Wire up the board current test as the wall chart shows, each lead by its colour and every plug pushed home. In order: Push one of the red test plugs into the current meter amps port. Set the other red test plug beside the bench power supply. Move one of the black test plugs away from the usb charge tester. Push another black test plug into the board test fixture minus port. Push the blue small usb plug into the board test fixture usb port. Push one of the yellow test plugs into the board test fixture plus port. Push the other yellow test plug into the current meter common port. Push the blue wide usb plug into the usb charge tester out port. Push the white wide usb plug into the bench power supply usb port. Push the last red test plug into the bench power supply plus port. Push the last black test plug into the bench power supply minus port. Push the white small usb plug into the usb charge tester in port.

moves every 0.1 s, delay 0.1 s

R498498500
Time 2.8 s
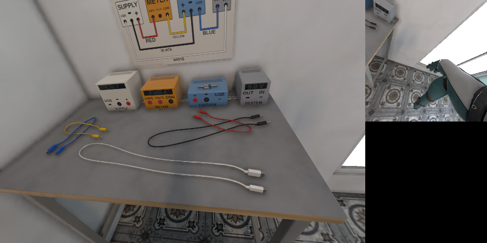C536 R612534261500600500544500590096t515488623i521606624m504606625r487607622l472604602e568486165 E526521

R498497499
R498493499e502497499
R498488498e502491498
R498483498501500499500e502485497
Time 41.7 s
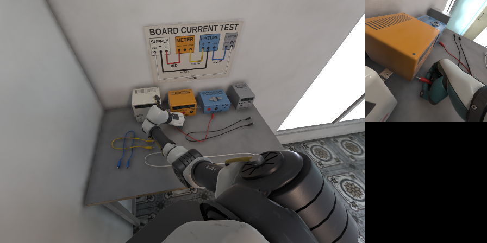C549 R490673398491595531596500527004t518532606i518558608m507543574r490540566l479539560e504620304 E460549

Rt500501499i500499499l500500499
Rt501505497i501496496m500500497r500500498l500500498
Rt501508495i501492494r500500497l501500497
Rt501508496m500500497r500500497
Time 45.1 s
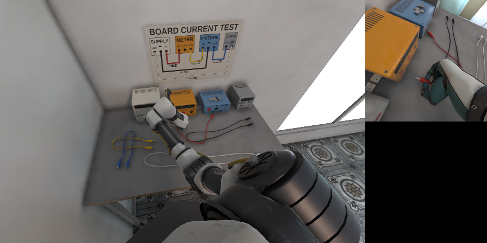C549 R492665388472592527596526510000t517535606i519556608m507545563r490543556l478542551e514624300 E460549

R496500516501507500500
R496499517501506500500
R497499513
R498498509
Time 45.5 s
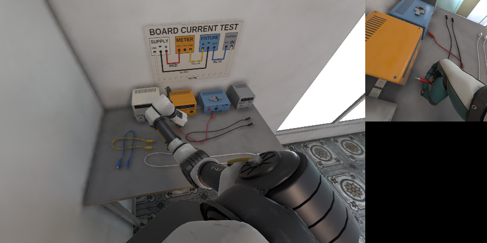C549 R491665394474592530596526504000t517535606i519556608m507545563r490543556l478542551e510621304 E460549

R499497506
R499497505
R499498505
R499498504
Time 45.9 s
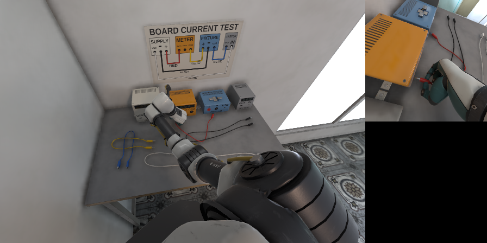C549 R490665397474592530596526504000t517535606i519556608m507545563r490543556l478542551e509619307 E460549

R499498503
hold
R500498500
Rt503509495i502491495
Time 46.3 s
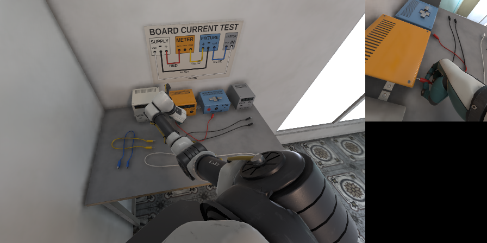C549 R490665399474592530596526504000t517535606i519556608m507545563r490543556l478542551e508617309 E460549

Rt503511494i502489494
Rt503513493i502488493
Rt503515492i502486492
Rt503516491i502485490
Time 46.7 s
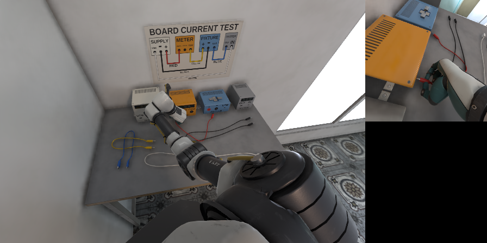C549 R490665399474592530596526504000t517535606i520555608m507545563r490543556l478542551e508617309 E460549

R499497502t503517490i501484489
R498497505
R498497507
R497496508
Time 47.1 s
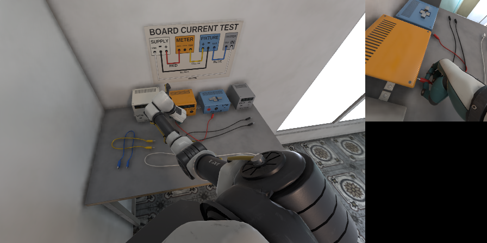C549 R490665400474592530596526504000t516535606i519555608m507545563r490543556l478542551e507617309 E460549

R497496507
R497496508
R497496508
hold
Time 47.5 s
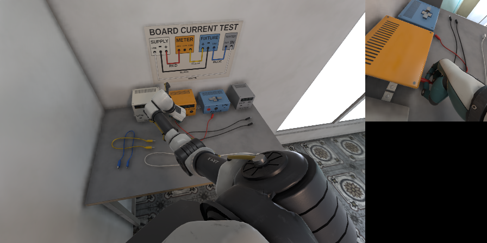C549 R489665402474592530596526503000t516536606i519555608m507545563r490543556l478542551e506615312 E460549

hold
hold
hold
R497496504
